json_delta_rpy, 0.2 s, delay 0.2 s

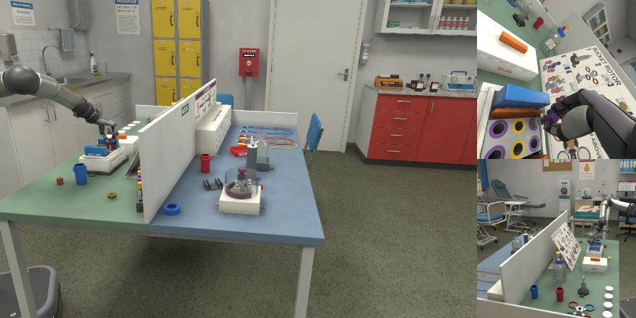R 539 -69 120, 10 -4 -99, 96 27 9, 6, tips 12 27 104, 20 49 106, 5 44 105, -8 36 46. Base. Camera 471 -1561 560, 39 85 -34, 91 -40 3

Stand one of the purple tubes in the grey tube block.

{"arm": {"position": {"x": 0.1, "y": 0.0, "z": -5.5}, "grip": 0.00, "thumb": {"thumb_x": 1.4, "thumb_y": -0.8, "thumb_z": 0.9}, "index": {"index_x": 0.4, "index_y": -1.2, "index_z": -0.1}}}
